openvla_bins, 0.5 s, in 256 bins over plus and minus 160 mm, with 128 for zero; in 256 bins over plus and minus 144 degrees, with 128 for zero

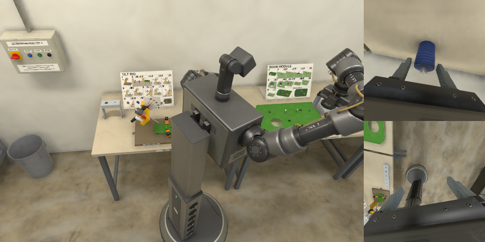R 631 -30 1023, -3 70 71, 52 62 -59, 110. L 256 -276 2079, -9 17 98, -99 6 -10, 64. Base. Camera 1341, 3 -70 -71

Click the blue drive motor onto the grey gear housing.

128 128 128 128 128 128 255 128 134 134 128 128 128 149 128 128 128
